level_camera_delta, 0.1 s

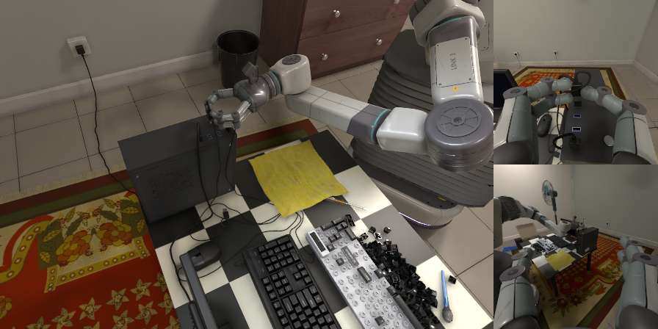R 203 349 1205, -28 7 -96, -96 -3 28, 126, tips 0 -75 146, 12 74 147, -12 74 147. L -61 508 522, -85 15 -51, -50 10 86, 11, tips 0 15 130, 12 -13 130, -12 -11 132. Camera 839, 4 80 60, 100 -5 0

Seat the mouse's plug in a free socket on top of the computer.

R500500500 L499518497501504501489t500492496i500505498m500508496
